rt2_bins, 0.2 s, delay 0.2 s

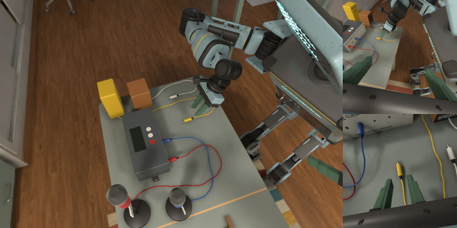R 462 -220 63, 52 -10 -85, -20 -98 -1, 30. L 372 183 295, -8 -83 -55, -98 17 -11, 110. Camera 777 170 783, -25 -49 -83, -85 52 -5

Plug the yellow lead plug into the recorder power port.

0 136 126 116 128 128 126 186 128 128 128 128 128 128 0
